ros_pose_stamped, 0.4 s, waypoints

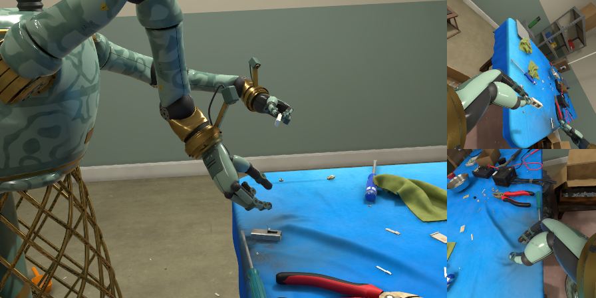R 440 -187 64, 80 18 -57, -14 -87 -48, 16, tips 13 20 104, 13 59 105, 5 37 63. L 514 146 106, -14 -99 1, -88 13 46, 0, tips 13 -33 105, 14 -45 106, 5 -37 56. Camera 353 -910 381, 3 95 -31, 100 -5 -5
right_pose: {position: {x: 0.4398, y: -0.1868, z: 0.0636}, orientation: {x: -0.870, y: 0.172, z: -0.422, w: 0.190}}
right_gripper: {position: 0.0156}
right_thumb: {thumb_x: 0.0129, thumb_y: 0.0198, thumb_z: 0.1042}
right_index: {index_x: 0.0129, index_y: 0.0593, index_z: 0.1049}
right_middle: {middle_x: 0.0054, middle_y: 0.0368, middle_z: 0.0625}
left_pose: {position: {x: 0.5140, y: 0.1460, z: 0.1062}, orientation: {x: 0.573, y: -0.408, z: 0.326, w: 0.631}}
left_gripper: {position: 0.0000}
left_thumb: {thumb_x: 0.0132, thumb_y: -0.0328, thumb_z: 0.1050}
left_index: {index_x: 0.0141, index_y: -0.0448, index_z: 0.1058}
left_middle: {middle_x: 0.0050, middle_y: -0.0373, middle_z: 0.0560}

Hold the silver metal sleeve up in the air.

right_pose: {position: {x: 0.4280, y: -0.2040, z: 0.0489}, orientation: {x: -0.942, y: 0.150, z: -0.300, w: 0.022}}
right_gripper: {position: 0.0159}
right_index: {index_x: 0.0127, index_y: 0.0595, index_z: 0.1050}
right_middle: {middle_x: 0.0054, middle_y: 0.0368, middle_z: 0.0628}
left_pose: {position: {x: 0.5138, y: 0.1462, z: 0.1063}, orientation: {x: 0.573, y: -0.408, z: 0.326, w: 0.631}}
left_gripper: {position: 0.0005}
left_thumb: {thumb_x: 0.0143, thumb_y: -0.0386, thumb_z: 0.1033}
left_index: {index_x: 0.0150, index_y: -0.0386, index_z: 0.1038}
left_middle: {middle_x: 0.0050, middle_y: -0.0374, middle_z: 0.0560}
